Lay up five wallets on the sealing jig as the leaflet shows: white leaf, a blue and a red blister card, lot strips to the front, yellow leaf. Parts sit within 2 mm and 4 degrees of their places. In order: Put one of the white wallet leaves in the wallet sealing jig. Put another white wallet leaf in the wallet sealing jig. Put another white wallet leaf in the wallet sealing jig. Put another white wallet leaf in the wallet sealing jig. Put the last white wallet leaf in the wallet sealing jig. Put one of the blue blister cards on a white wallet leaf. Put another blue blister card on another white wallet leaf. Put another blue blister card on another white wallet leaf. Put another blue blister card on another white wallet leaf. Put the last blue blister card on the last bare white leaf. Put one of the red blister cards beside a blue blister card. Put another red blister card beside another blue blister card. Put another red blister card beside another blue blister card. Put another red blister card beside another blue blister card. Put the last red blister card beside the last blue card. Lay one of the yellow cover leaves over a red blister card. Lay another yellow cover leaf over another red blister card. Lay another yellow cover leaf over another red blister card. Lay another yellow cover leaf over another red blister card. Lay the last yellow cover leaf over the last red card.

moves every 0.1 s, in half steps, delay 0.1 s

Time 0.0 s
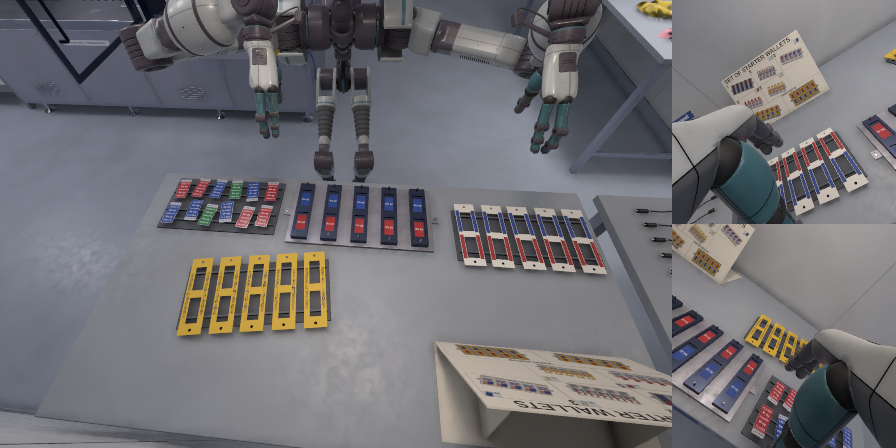C555 R453623427500600500499500400119t521486652i530630654m506630655e351610490 L609618405500600500501500600119t521514652i530370654m506370654e658633507

hold
Li499500500m500502500
Li497500500m500524498
Li495500500m500553482
Li493500499m502566454
Lm503547449
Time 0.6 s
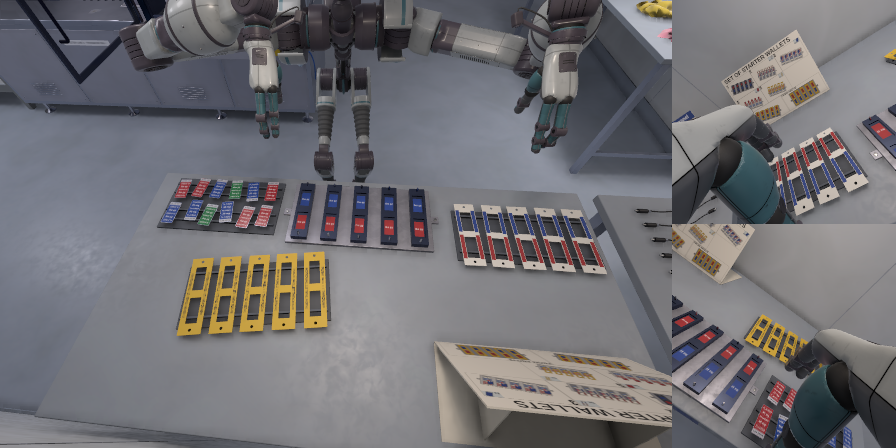C555 R453623427500600500499500400119t521486652i530630654m506630655e351610490 L609618405500600500501500600109t521514652i527370653m506399650e658633507

Lm502520465
Lm501505486
Lm500502492
Li500501500m500500494
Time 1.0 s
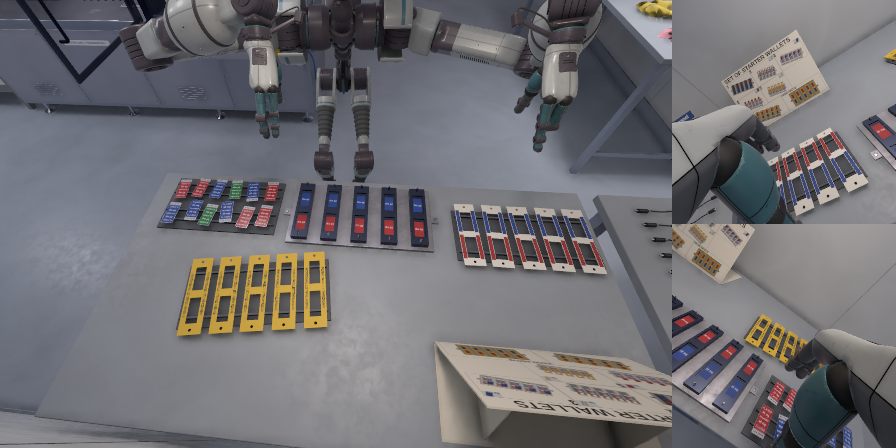C555 R453623427500600500499500400119t521486652i530630654m506630655e351610490 L609618405500600500501500600084t522514652i522374654m508445599e658633507

R492504491500502500500 L495512490t500497501i500504501
R479512475500506500500 L487532478t500493501i500506500
R460522451500512500500 L475560458498502499500t500490501i499506499
R443532431500518500500 L465584442497502500500t500489501i500507499
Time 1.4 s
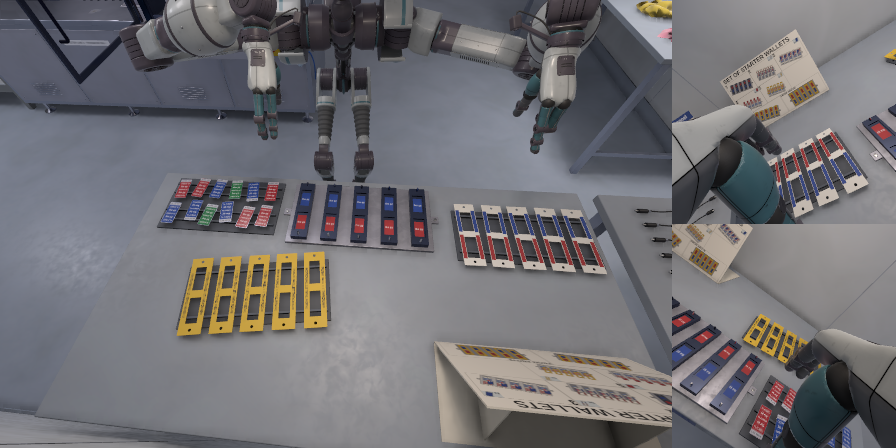C555 R451624426500600499497499400119t521486652i530630654m506630655e350611491 L607620403500600500501500600077t522511653i522381656m508445593e657634506

R432538416500524500500 L459600428494504500500t500490500i500508499
R426540411500528500500 L455608426t500490500i500509500
R423540409499532502500e498514499 L457610424494504500500t500489500i500510496e478540471
R423542409499534502500 L455608426493504499500t500491499i501510490e476540472
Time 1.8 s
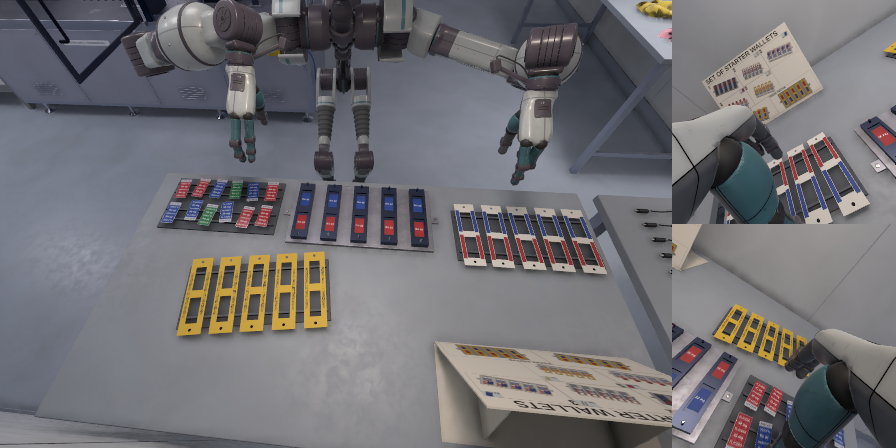C555 R439631410501600500482500402119t521486652i530630654m506630655e349615491 L600638390500600498503502600058t522497653i522392655m508445593e654642501

R423542409499532502500 L457608427t500490493i502510485e473542470
R423542409499532502500 L457608430494502500500t501490486i502509485
R424540410499528502500 L465598439494502500500t502490483i502509491
R430538412499524502500 L475582455t502494486i502509496
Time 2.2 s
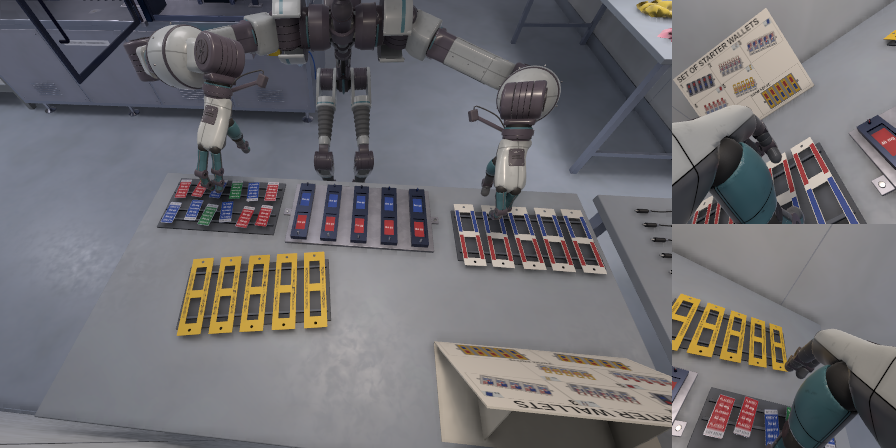C555 R423639392501600501461501408119t521486652i530630654m506630655e350618489 L591660375500600495505505600036t522482647i524407639m508445593e648651495

R440532426496516502500 L487552476t501493493i501506499
R453524444496510502500 L495524490t500492498i501505500
R472514468 Lt500490500i500504500
R488506487
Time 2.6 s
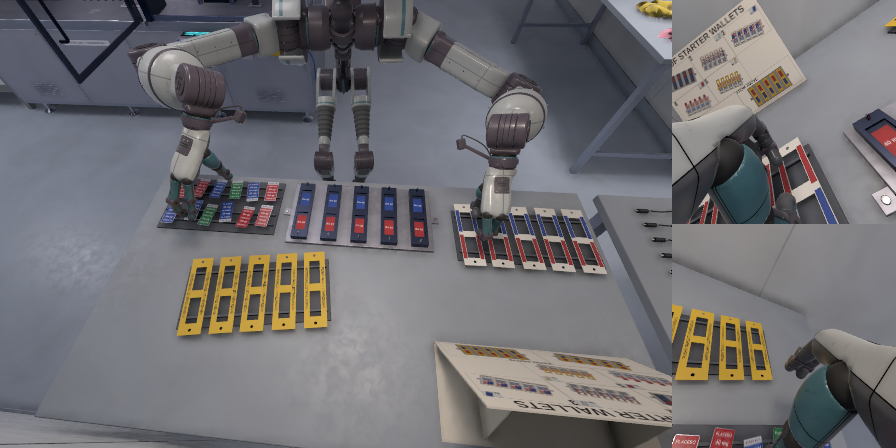C555 R411646377500600501450501414119t521486652i530630654m506630655e353621486 L588672368500600494506506600022t524473634i526416635m508445593e645656492

Lt500502499i500504499m500500499
Lt501497498i502509497m500500496
Lt500501500i500499500m500501500
Lt500497500m500500501
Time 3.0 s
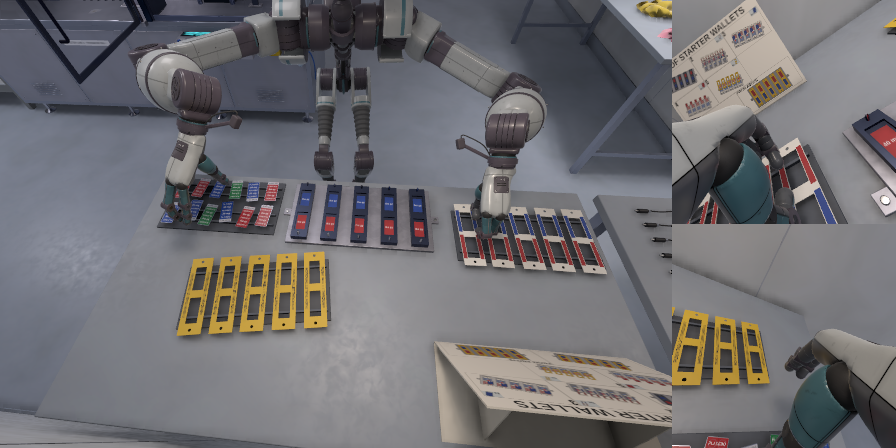C555 R409647375500600500449500414119t521486652i530630654m506630655e353621486 L587671369500600493506507600014t524468633i526422634m508445592e645656492

Li499495502m500500502
hold
hold
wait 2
L496524502
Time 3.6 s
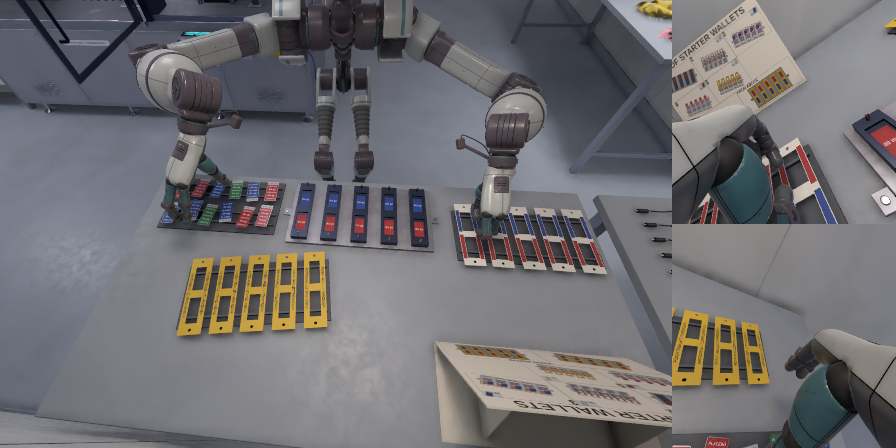C555 R409647375500600500449500414119t521486652i530630654m506630655e353621486 L587671369500600493506507600013t524465633i526418636m508446593e645656492

L492548504
R501500498 L492562504500500503500
L497552500e504514511
L500532500
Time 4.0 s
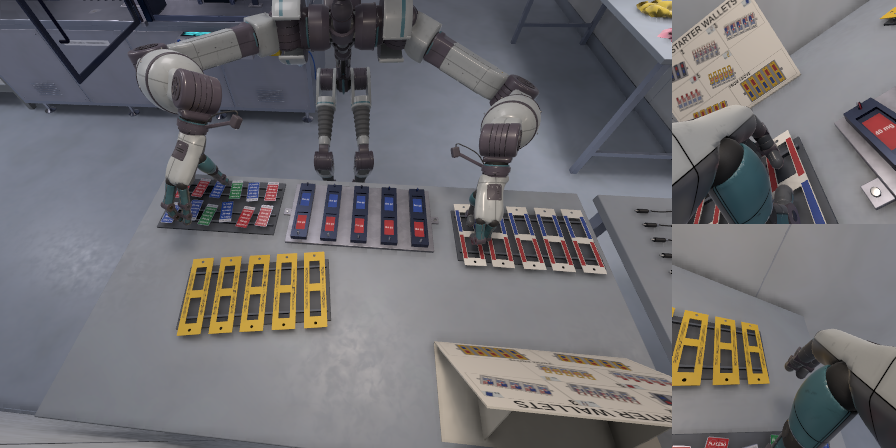C555 R409647375500600500449500414119t521486652i530630654m506630655e353621486 L586680369499600493506507600013t524465633i526418636m508446593e645659494

hold
hold
Lt500499501i500502500
Lt500495501i501505500
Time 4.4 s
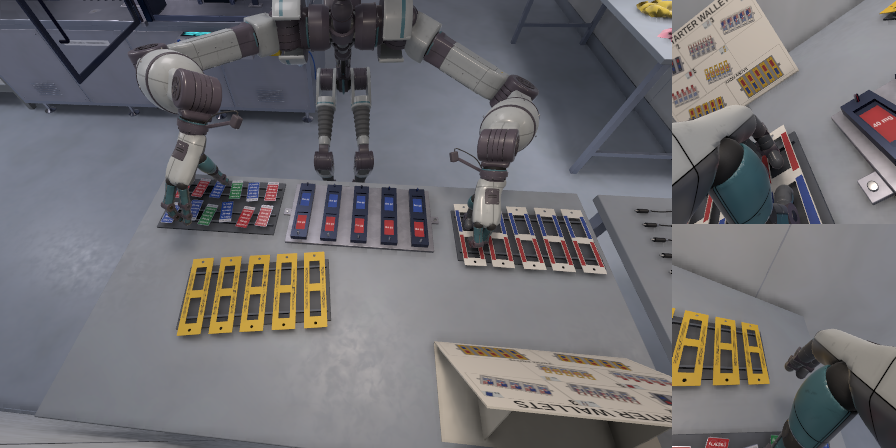C555 R409646375500600500449500414119t521486652i530630654m506630655e353621486 L586683369498600493506507600013t524465633i526418636m508446593e646660495

R500500500 Li501505500
Lt500497500i501505500
L500500500i500505500
Lt500499500
